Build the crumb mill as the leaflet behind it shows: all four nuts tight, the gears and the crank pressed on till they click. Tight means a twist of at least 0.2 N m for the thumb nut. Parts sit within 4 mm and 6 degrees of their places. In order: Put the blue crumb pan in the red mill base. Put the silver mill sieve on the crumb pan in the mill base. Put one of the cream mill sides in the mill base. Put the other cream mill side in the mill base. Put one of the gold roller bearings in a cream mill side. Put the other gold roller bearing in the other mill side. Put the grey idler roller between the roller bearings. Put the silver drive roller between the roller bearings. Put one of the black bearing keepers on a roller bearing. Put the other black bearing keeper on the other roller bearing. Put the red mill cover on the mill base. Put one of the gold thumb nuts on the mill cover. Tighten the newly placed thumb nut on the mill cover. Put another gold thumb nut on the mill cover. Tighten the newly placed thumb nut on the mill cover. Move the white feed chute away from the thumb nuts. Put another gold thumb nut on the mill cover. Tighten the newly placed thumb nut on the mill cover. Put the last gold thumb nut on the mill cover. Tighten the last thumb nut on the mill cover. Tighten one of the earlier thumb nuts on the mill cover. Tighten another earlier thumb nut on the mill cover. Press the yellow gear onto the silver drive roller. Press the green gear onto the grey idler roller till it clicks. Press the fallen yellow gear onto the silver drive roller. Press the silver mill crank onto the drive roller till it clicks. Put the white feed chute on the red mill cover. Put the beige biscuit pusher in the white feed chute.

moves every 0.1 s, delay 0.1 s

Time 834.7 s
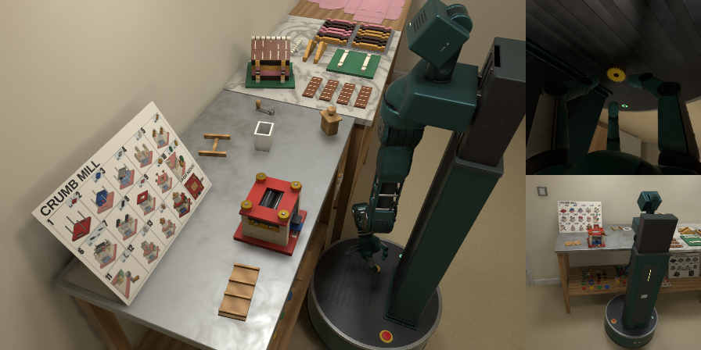C543 R618846487541590489526500596051t500466653i530517653m471517652e597749462

R502497499506516493500
R501497499506516492500
R501498500505515492500
R501499499505515492500
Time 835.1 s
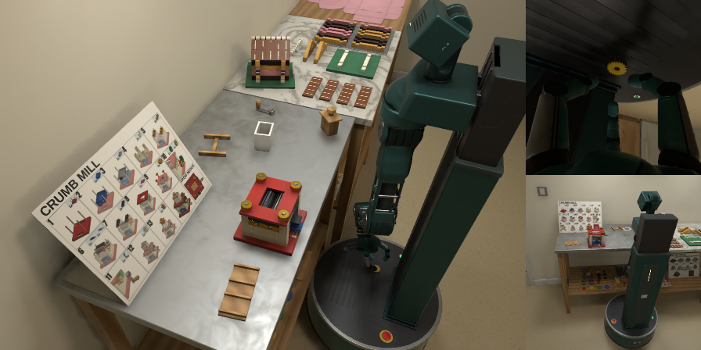C543 R619844486548586486548488587051t500466653i530517653m471517652e597749460

R502499499505516492500
R501500499504515493500
R501500500503514493500
R500500500502513493500
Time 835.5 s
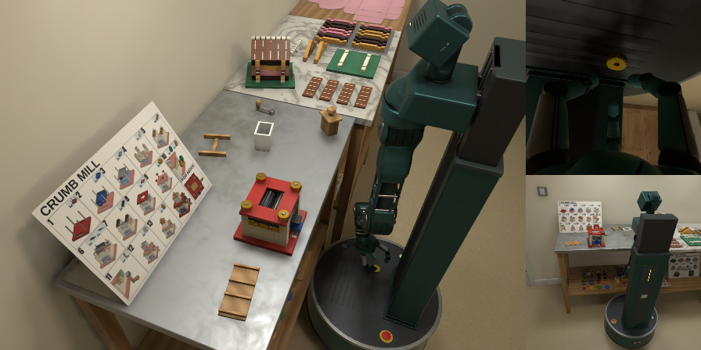C543 R620844486554581479564476573051t500466653i530517653m471517652e597749461

R500501500502511494500
R500501500501509495500
R501501501501507496500
R500501500501505497500
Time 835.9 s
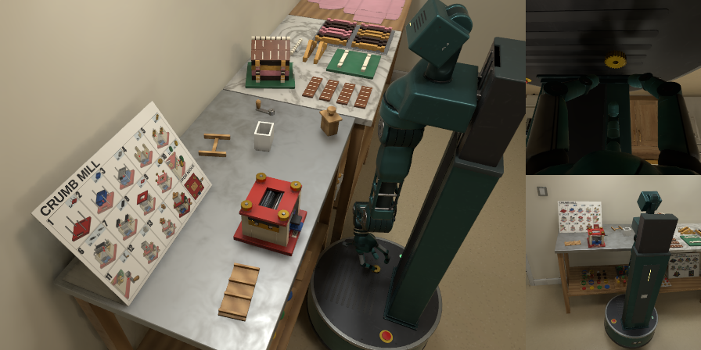C543 R620844486557577472572468562051t500466653i530517653m471517652e597749464

hold
hold
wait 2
R503504500t500503500i498499500m501499500
R505508499t500508500i493496500m506496500
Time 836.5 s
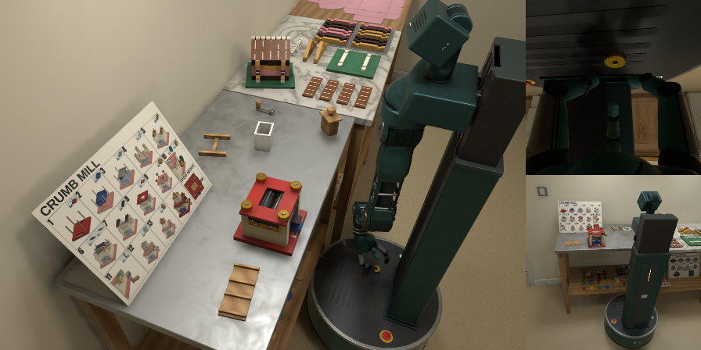C543 R620844485558577472573468561051t500466653i530517653m471517652e597749465

R505509499t500513500i489494500m510494500
R504509499500499500500t500512500i489494500m510494500
R504509499t500506500i495497500m505497500
R504507500t500503500i495497500m505497500
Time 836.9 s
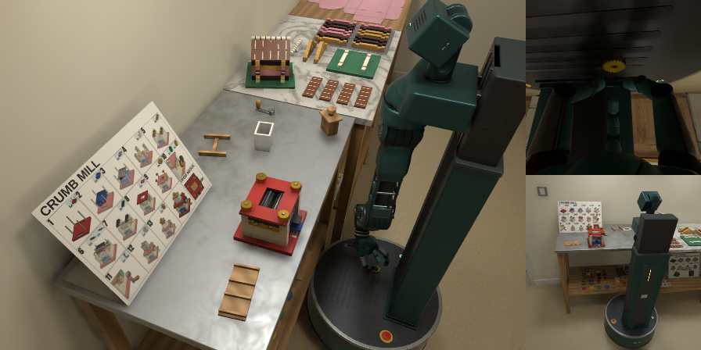C543 R622849485558577472572468561027t500480653i519511653m480511653e597750468

R503504500t500504498i496498498m504498498
Rt500507497i492495496m508496496
Rt500500499i499500500m501499500
Rt500498501
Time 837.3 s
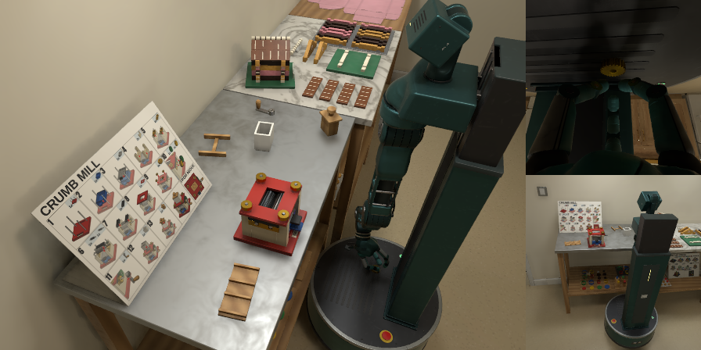C543 R624850485558577472572468561014t500485651i513508651m486508650e597750470

hold
hold
Rt500496500i503502500m497502500
Rt500491500i508505500m492505500
Rt500487500i512507500m488507500
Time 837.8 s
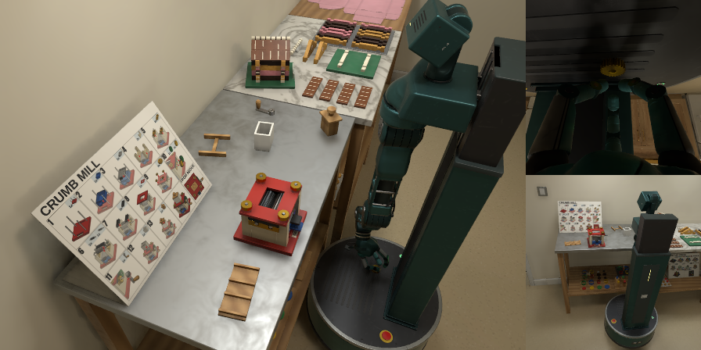C543 R623850485558577472572468561026t500478652i518510652m482511652e597750470

hold
hold
hold
hold
